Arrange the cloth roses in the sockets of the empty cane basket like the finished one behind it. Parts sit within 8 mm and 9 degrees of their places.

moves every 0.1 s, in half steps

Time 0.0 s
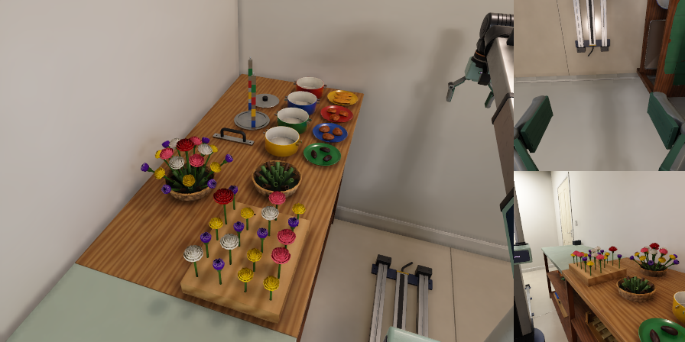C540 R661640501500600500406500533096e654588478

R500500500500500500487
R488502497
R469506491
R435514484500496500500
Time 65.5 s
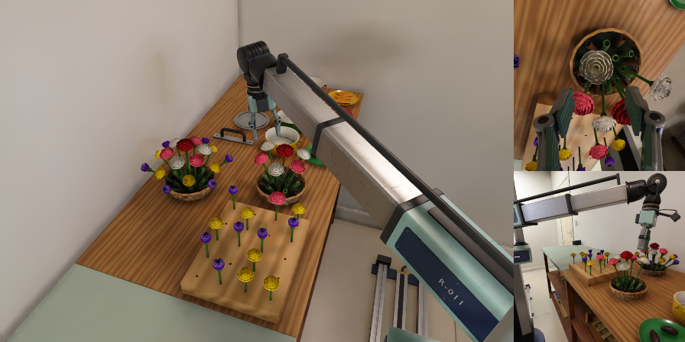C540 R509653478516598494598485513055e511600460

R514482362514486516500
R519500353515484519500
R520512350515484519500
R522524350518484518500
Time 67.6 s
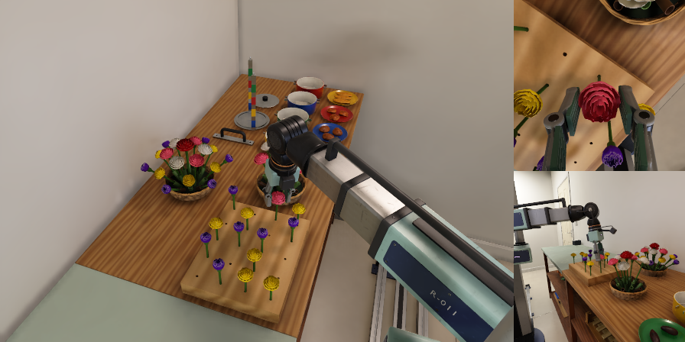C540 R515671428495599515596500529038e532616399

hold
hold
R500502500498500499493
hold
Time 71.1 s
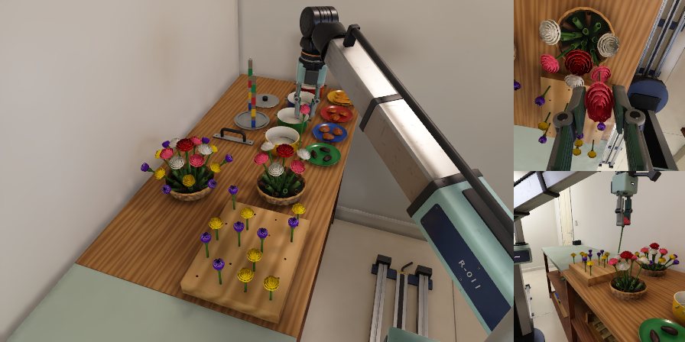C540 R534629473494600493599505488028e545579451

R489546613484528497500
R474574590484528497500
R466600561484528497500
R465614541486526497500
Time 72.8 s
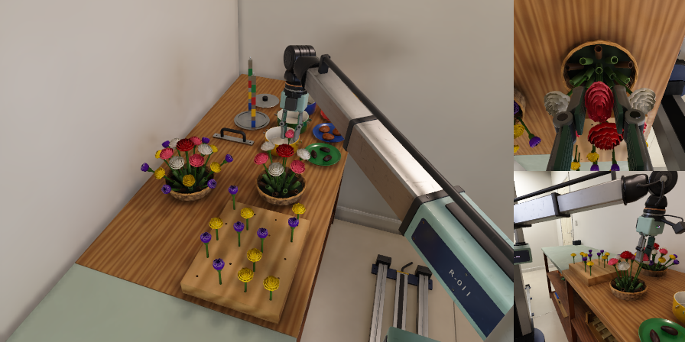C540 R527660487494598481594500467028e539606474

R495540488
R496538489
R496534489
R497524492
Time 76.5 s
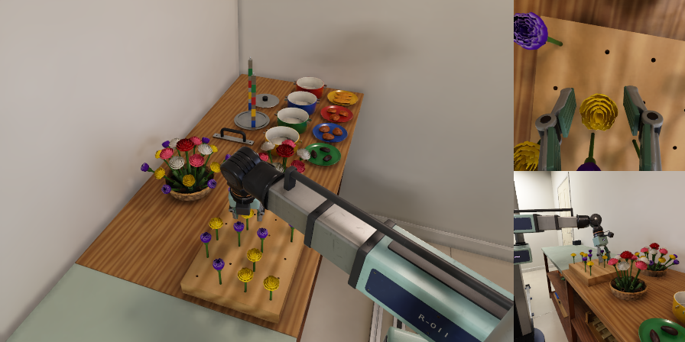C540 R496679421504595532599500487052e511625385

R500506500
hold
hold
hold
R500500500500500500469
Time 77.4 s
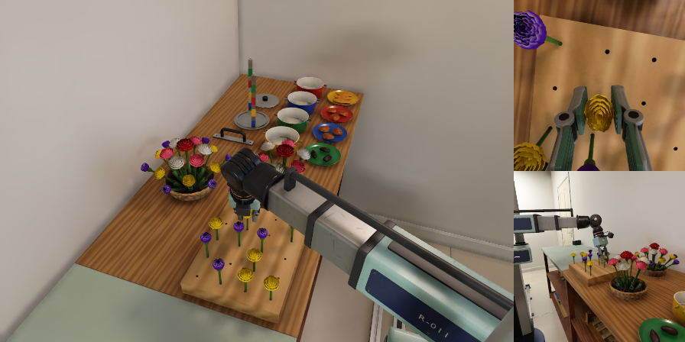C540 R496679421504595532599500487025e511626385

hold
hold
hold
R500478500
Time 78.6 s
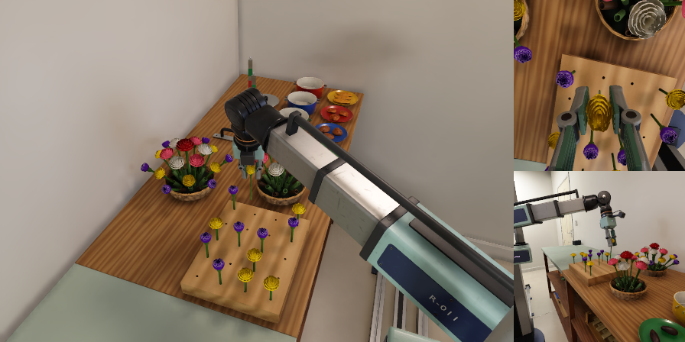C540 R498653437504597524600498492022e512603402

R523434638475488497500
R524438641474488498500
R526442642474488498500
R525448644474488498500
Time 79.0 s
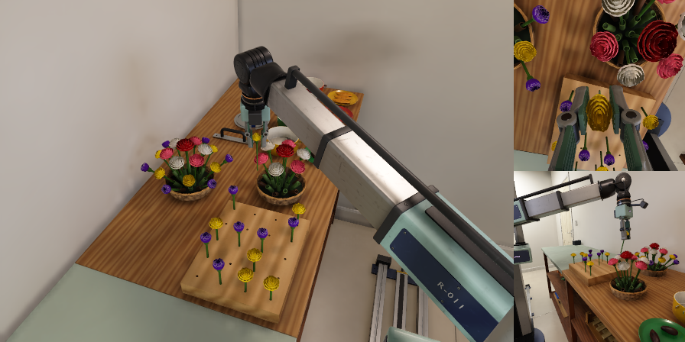C540 R502643459504599510600496499022e513593429

R529456646474486498500
R534470648476486499500
R541486647476486499500
R548506644475488501500
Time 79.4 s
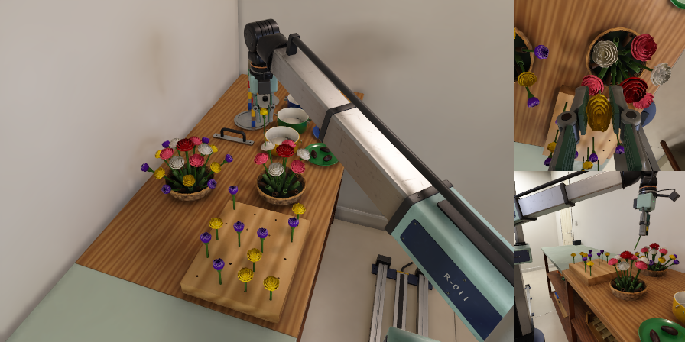C540 R506639479504600499600496506022e515587458

R551526636475488501500
R547554619475488501500
R536582595477488502500
R521610562478488500500
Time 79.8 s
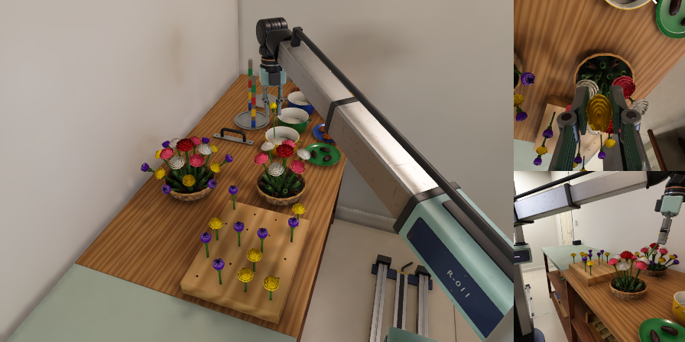C540 R514647500504599484599498514022e521593484

R511626532479490501500
R505622504484492501500
R503602488
R503566486
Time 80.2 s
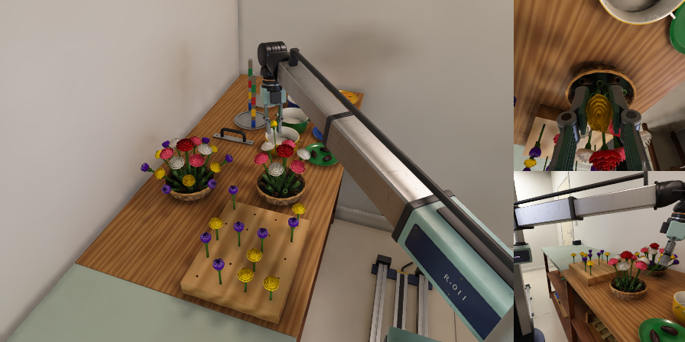C540 R515665501505597475598500518022e522610492

hold
R500514496
hold
hold
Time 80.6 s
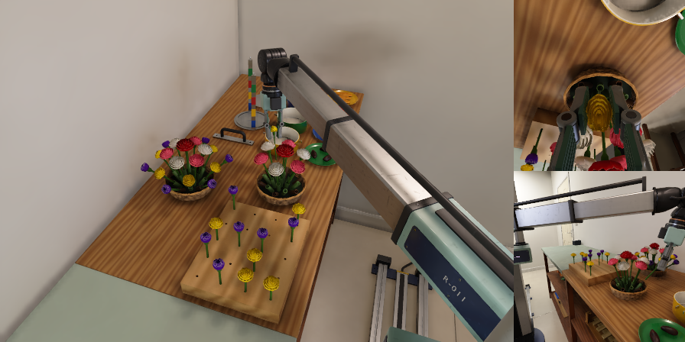C540 R515668500505597475598500518022e522614491

hold
R502512492
R505524485
R506534478
R507536477
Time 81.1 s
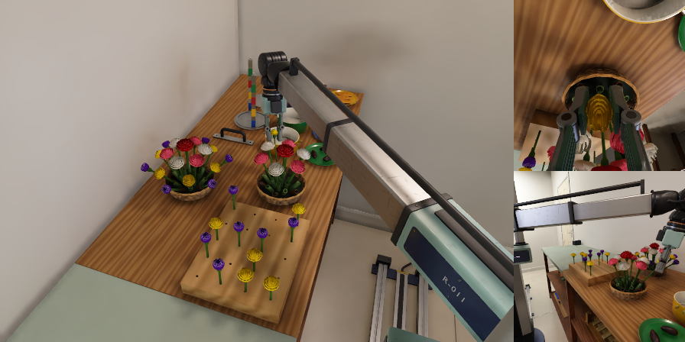C540 R515671498505597475598500518022e522617489

R504534478
R504534478
R504534478
R503530479
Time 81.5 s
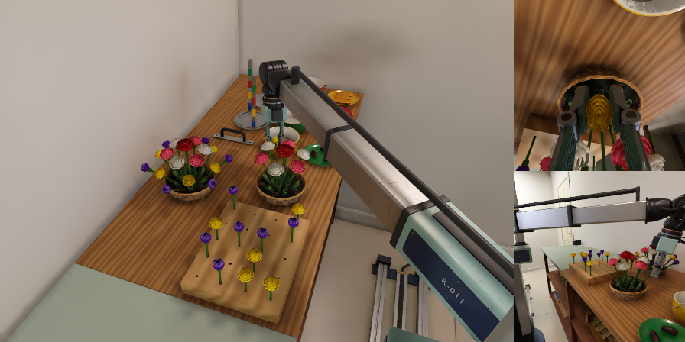C540 R516676495505597476598500518022e523622486

R503522486
hold
hold
hold
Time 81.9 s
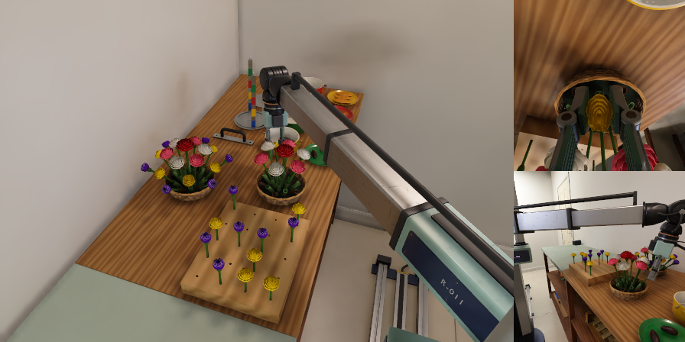C540 R516679493505597475598500518022e523624484

hold
R500500500500500500524
hold
hold
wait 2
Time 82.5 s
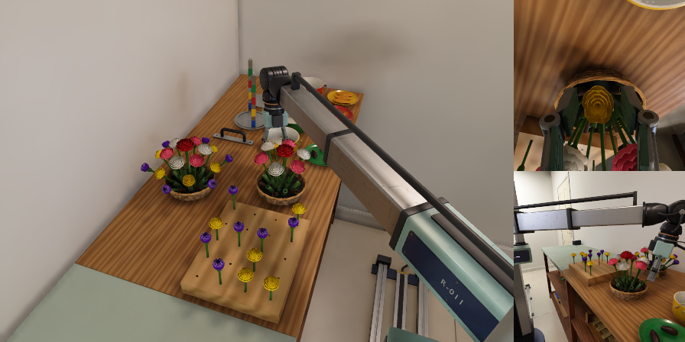C540 R516679493505597475598500518046e523624484

hold
R499490506
R496472518
R492450525
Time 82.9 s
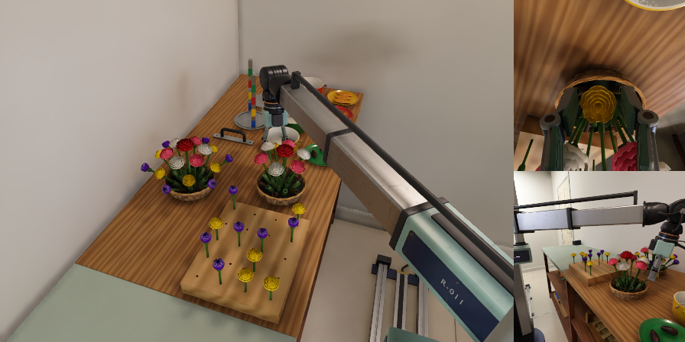C540 R516678494505597476598500518046e523623485

R484432528
R473418509503506499500
R459412480506512496500
R445414444511520496500
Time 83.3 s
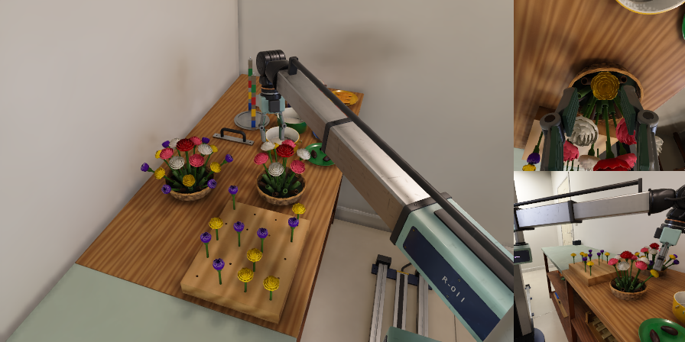C540 R514668497505597476598500517046e520613487

R436426413514524494500
R433446391514528494500
R435468379516530495500
R438484372516532495500
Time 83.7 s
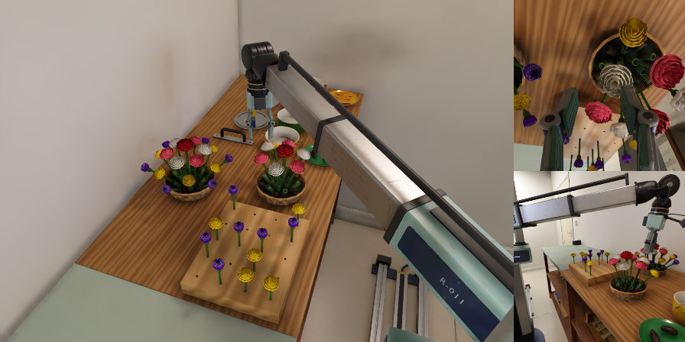C540 R504657484505598482600496504046e512603469

R441498366515532496500
R444506364515532496500
R447512363517532497500
R450514362517532497500
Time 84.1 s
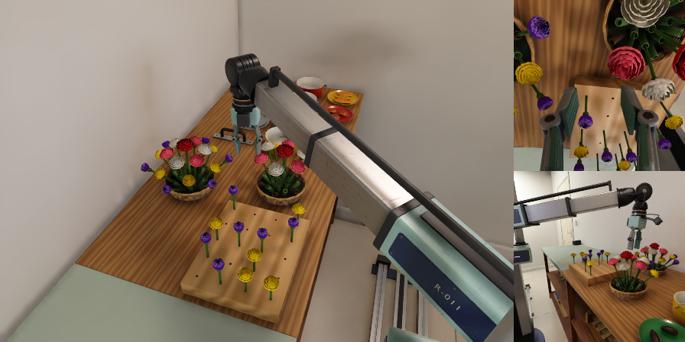C540 R494657461505599491599494485046e505603445

R450514362516532499500
R450516362516532499500
R452518363516532499500
R452520363516530499500
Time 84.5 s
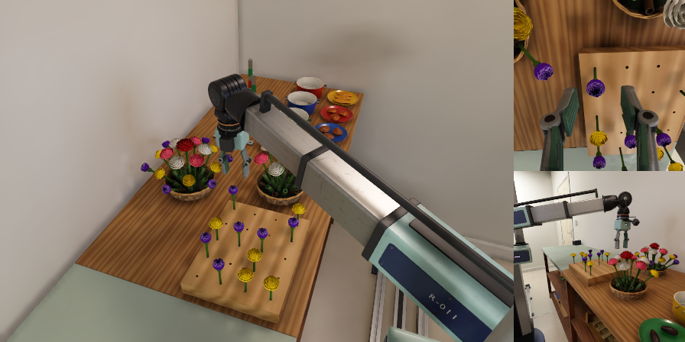C540 R486659440505600500594495467046e499605421

R452524363515530501500
R453530368514528503500
R457540379513526502500
R465552403508520502500
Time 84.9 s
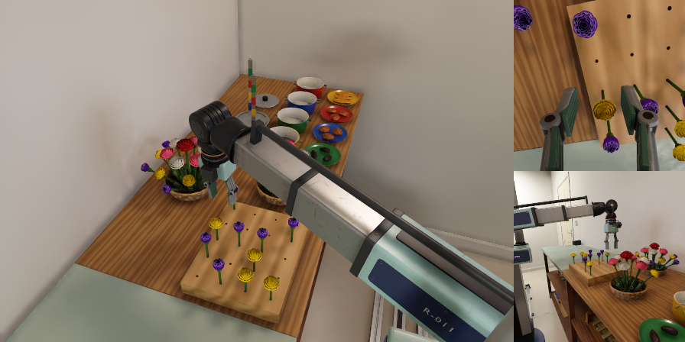C540 R480663421505600506589498455046e494610398

R477564433
R487566463502506501500
R495560482
R497542492
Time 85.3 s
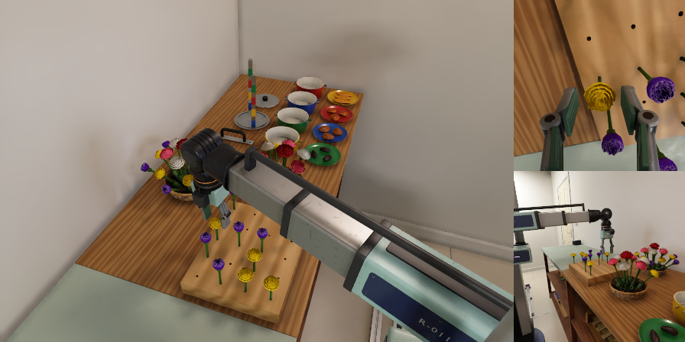C540 R476673411506599509586500448046e492618389

R499524497
hold
hold
hold
R500500500500500500475
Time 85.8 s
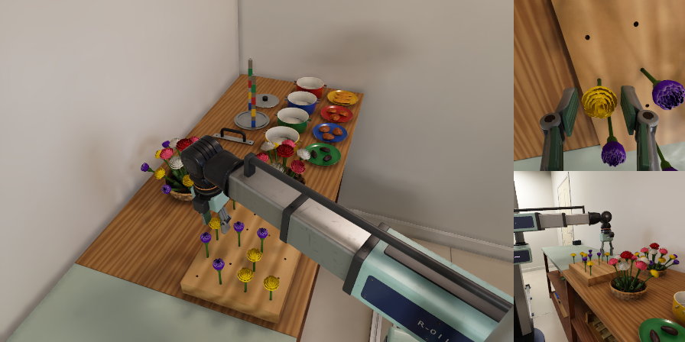C540 R476676410505599509586500448046e492620389

hold
hold
hold
hold
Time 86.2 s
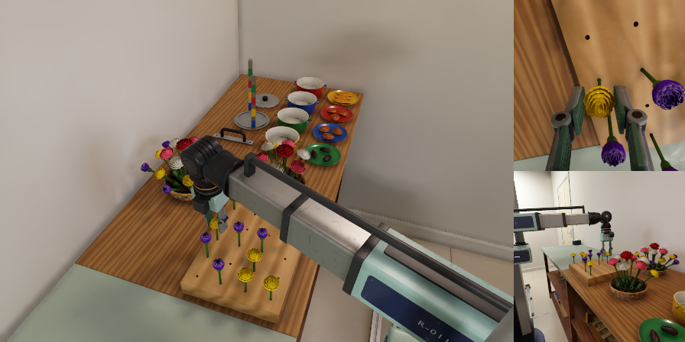C540 R476676410505599509586500448031e492620389

hold
R500502500500500500494
hold
hold
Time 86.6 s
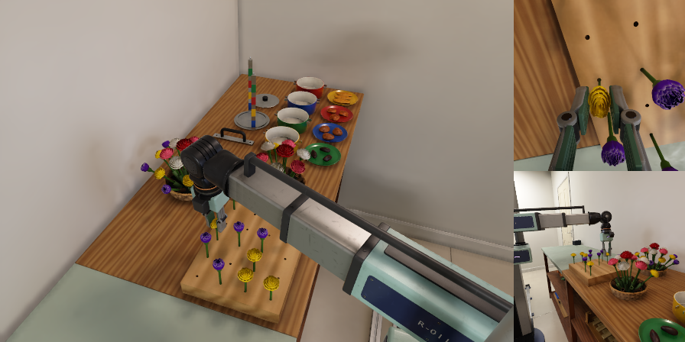C540 R476676410505599509586500448021e492620389

R500502500500500500490
R500502500500500500490
hold
R499502502500500500505
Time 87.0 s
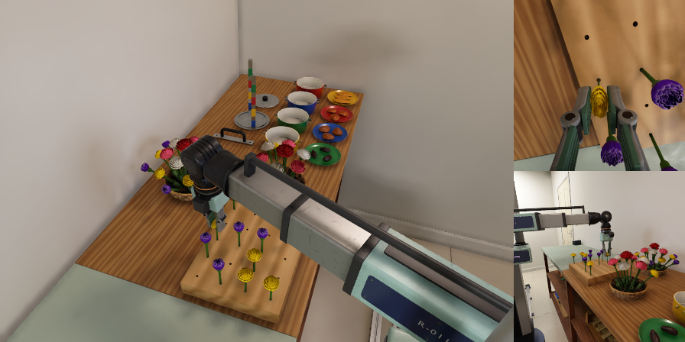C540 R476676410506599509586500448016e492620389

R499502502500500500505
hold
R500500500500500500497
hold
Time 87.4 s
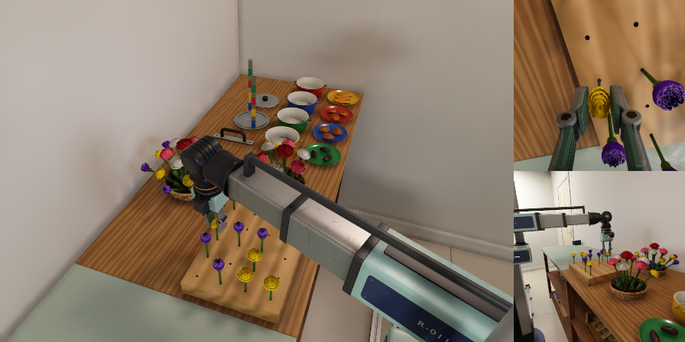C540 R476676410506599509586500448022e492621389

R500500500
hold
R500500500500500500496
R500500500500500500490
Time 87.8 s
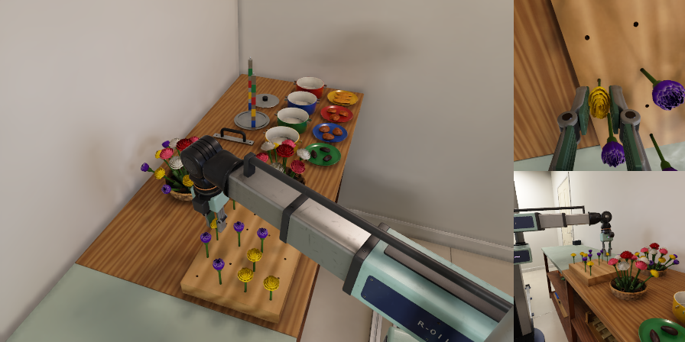C540 R476676410506599509586500448020e492621389

R500500500500500500510
hold
hold
R500500500500500500495
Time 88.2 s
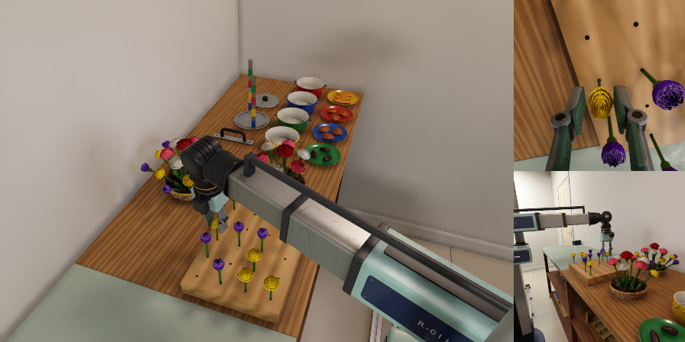C540 R476676410506599509586500448030e492621389

R500500500500500500490
hold
hold
hold
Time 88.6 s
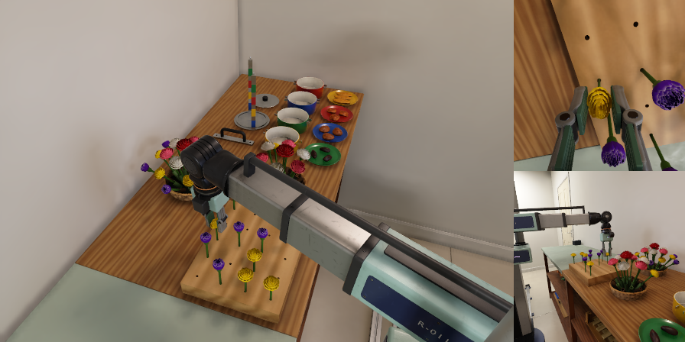C540 R476676410506599509586500448023e492621389

hold
hold
hold
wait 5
R500478500
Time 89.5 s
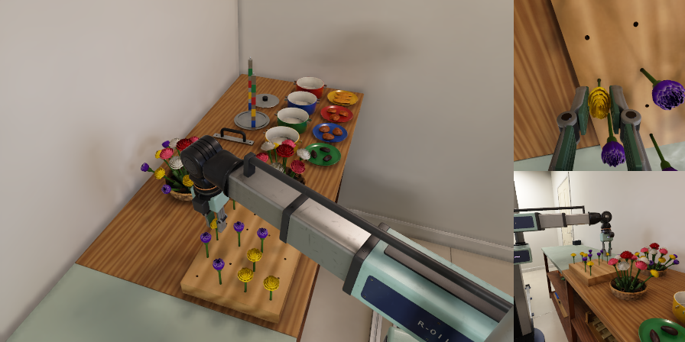C540 R476676410506599509586500448022e492621389

R500452500
R500422500
R504406506503500499500
R515410523506506492500
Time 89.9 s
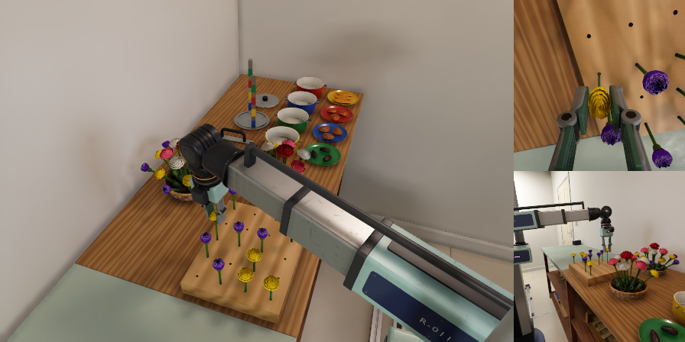C540 R476667410506599509586500448022e492613389

R527426545514512485500
R541448567520518477500
R549468582527520473500
R553484591530522470500
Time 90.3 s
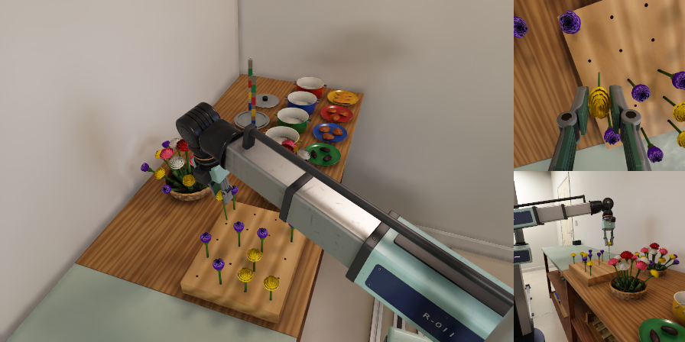C540 R481657419516597517581497442022e491605393

R553494595533524469500
R547504599536524468500
R545510600536524468500
R540520600536522471500
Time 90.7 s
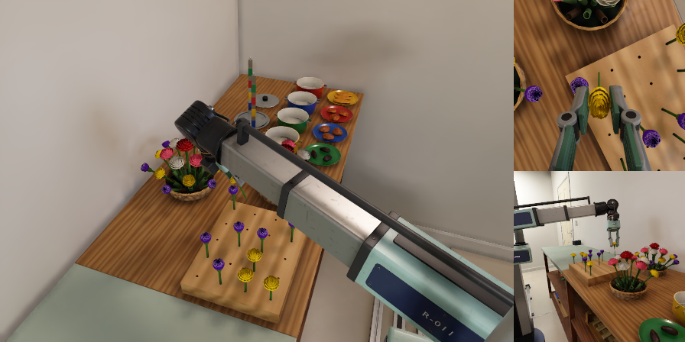C540 R488656432532590529574495433022e488609400

R538530595536520473500
R536538582530516479500
R532544562521510484500
R523534540513506491500
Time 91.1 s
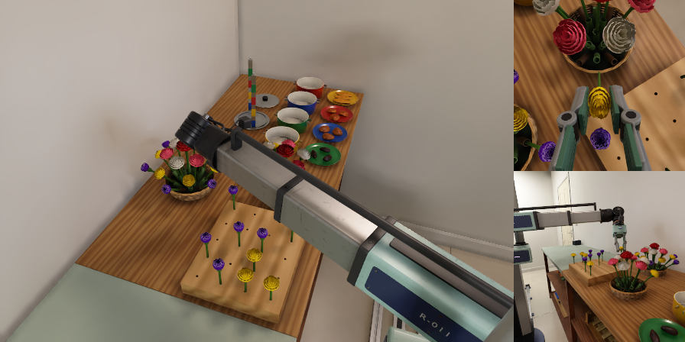C540 R494662447548578540565499424022e485619407

hold
hold
hold
hold
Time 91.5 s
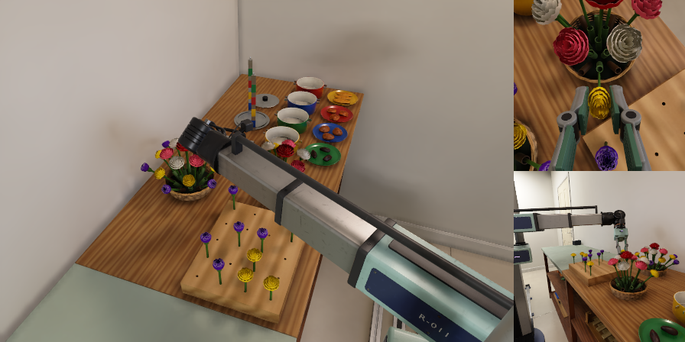C540 R496664450550576542564500423022e486622408

R507514504
R513526509
R518534513
R519534516
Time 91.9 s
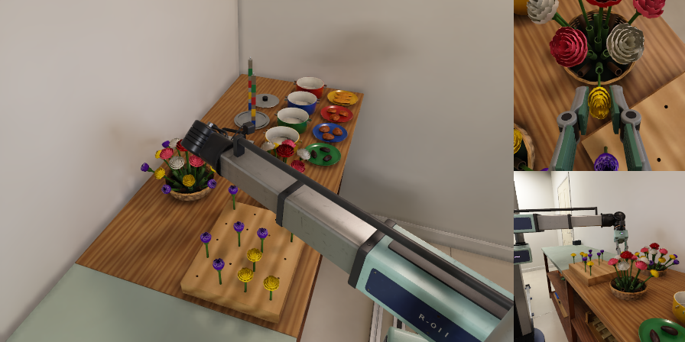C540 R498667451550576542564500423022e487625409

R517534515
R517534515
R518534513
R516530512
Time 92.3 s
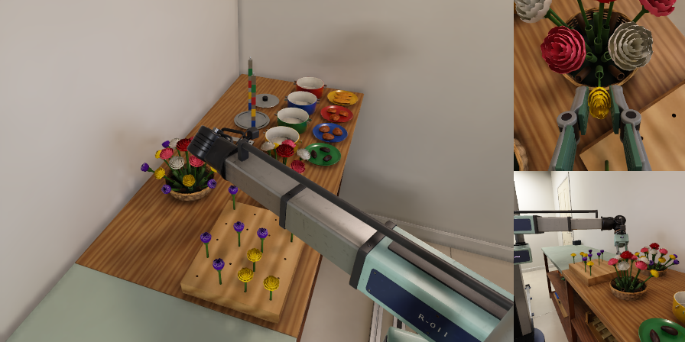C540 R500673453550576542564500423022e489629411

R511520510
R506512505
hold
hold
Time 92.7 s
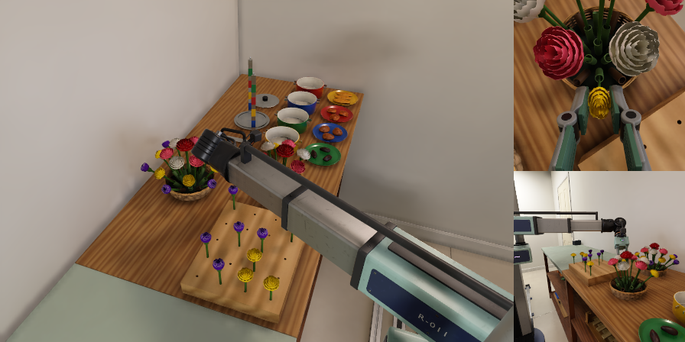C540 R502675454550576542564500423022e491631412

hold
R500500500500500500524
hold
hold
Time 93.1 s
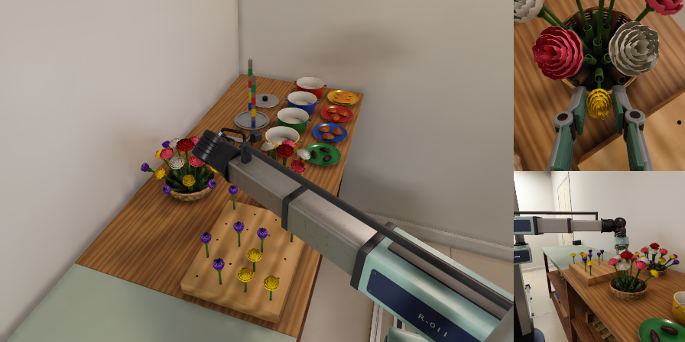C540 R502675454550576542564500423028e491632412

hold
hold
hold
R498496499
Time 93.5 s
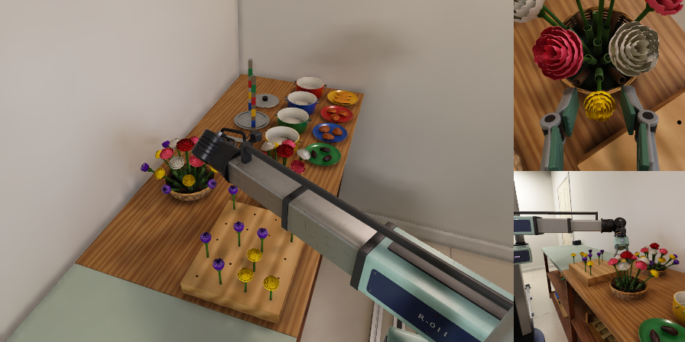C540 R502675454550576542564500423046e491632412

R491482491
R483464480
R480452455498502504500
R482448427498506508500
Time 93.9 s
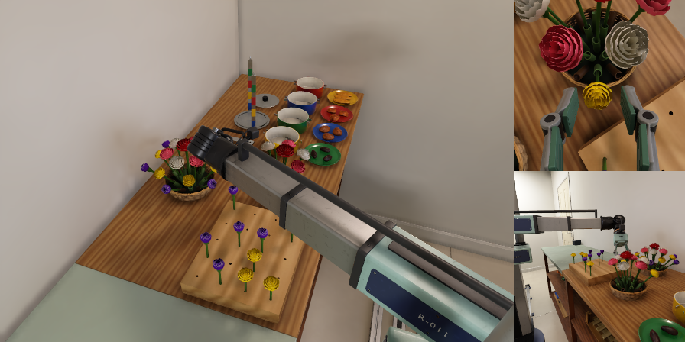C540 R500670450550576541564500423046e489628410

R493454396495512515500
R502464374494518522500
R512474361490522524500
R518482355489524526500
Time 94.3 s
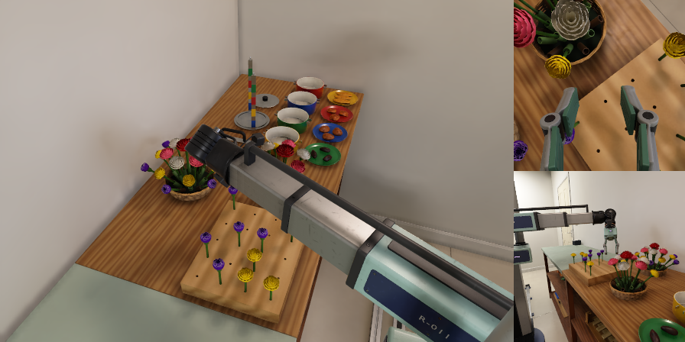C540 R500665432545583535557504418046e492620397

R520488354489526526500
R521490352488526525500
R523492353489526523500
R523494353487526522500
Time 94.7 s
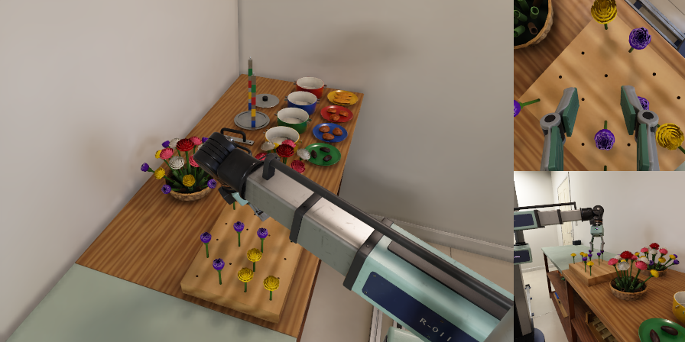C540 R503663409537590524544506411046e500615381

R523496353487528522500
R523500353487528522500
R523504353485528522500
R524510356486528520500
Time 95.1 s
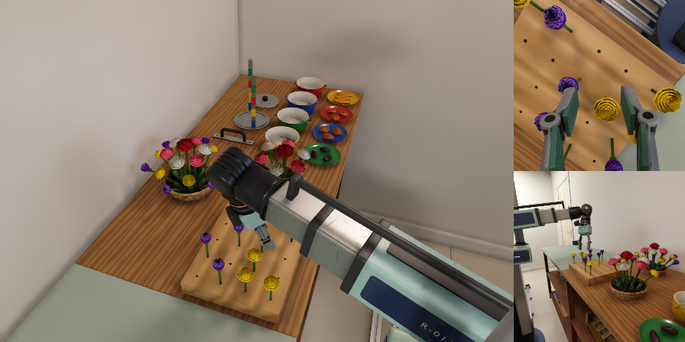C540 R507663386529595513530504405046e509612366

R523522367487524518500
R520534383488520514500
R515550416491514509500
R509560446
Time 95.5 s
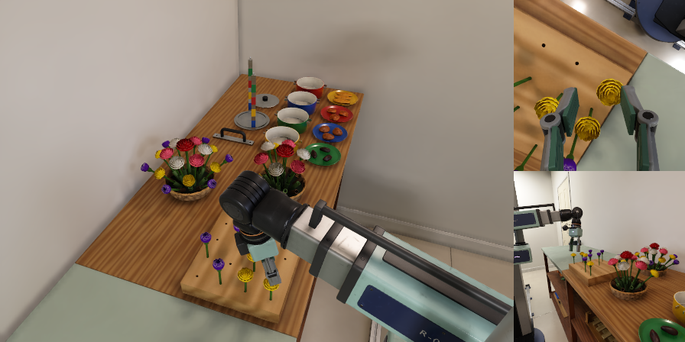C540 R510668369523597505520501402046e517615353

R503560475
R501550489
R502532496
hold
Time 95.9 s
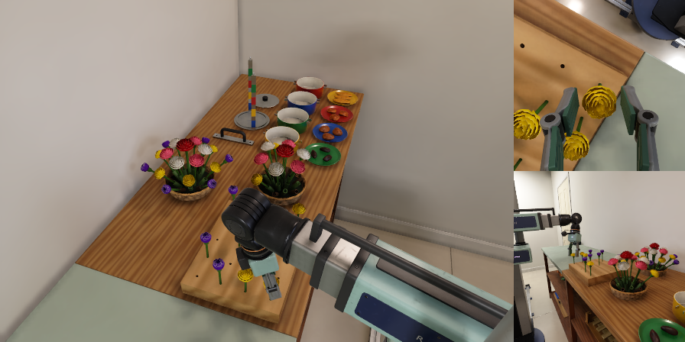C540 R510676367522597504519500402046e518621351

R500506500
hold
hold
R500500500500500500475
hold
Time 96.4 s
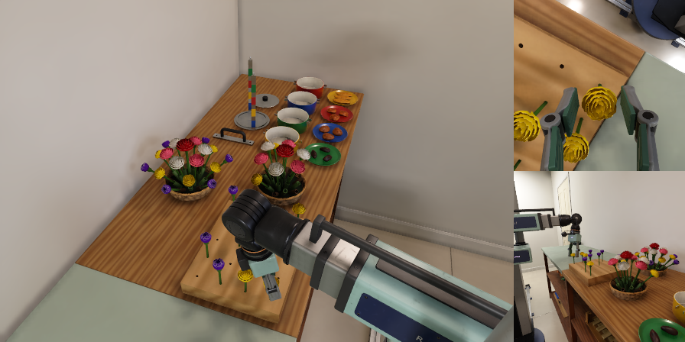C540 R510676367522597504519500402046e518622351

hold
hold
hold
hold
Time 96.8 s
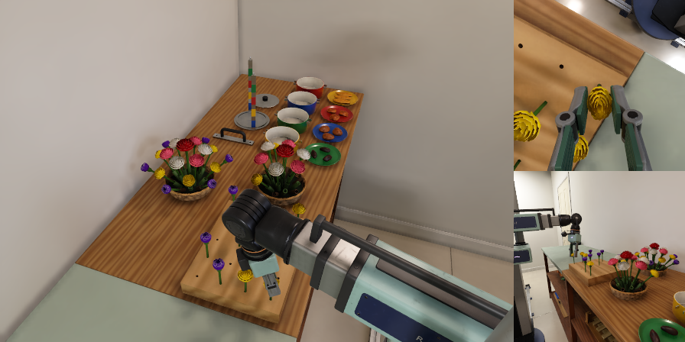C540 R510676367522597504519500402024e518622351

hold
hold
R499478502
R499452502
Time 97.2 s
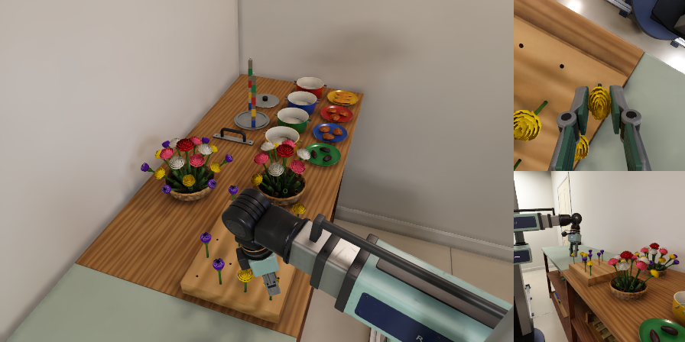C540 R510675367522597504519500402022e518622351

R502420505
R507400512
R520396537502504505500
R533402565504508511500
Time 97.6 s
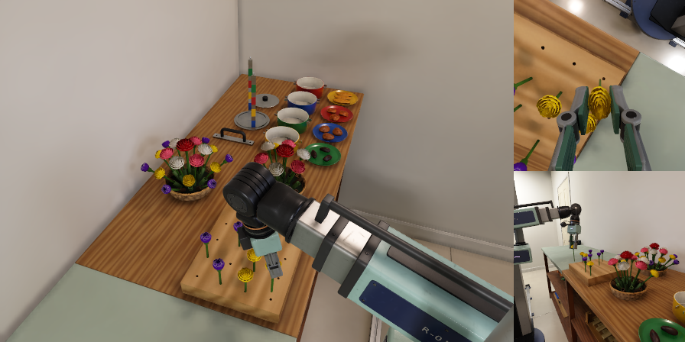C540 R511662369522598504519500402022e519611352

R545416594505514516500
R554430613506518521500
R560440623506522523500
R564448629507522526500
